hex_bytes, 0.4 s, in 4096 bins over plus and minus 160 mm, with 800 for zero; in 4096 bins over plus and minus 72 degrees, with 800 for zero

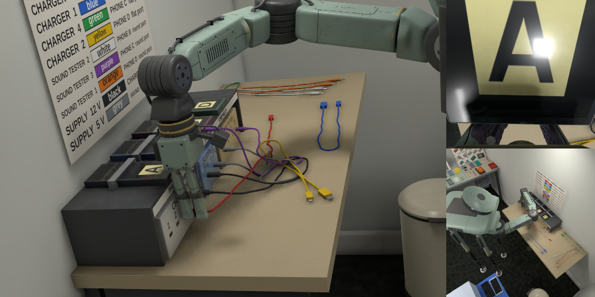R -137 510 1000, 2 100 0, 24 0 97, 16. Base. Camera 1360, -6 38 92, 99 17 0

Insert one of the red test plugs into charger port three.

7AD8007FE7FD8067F9BE8803804800
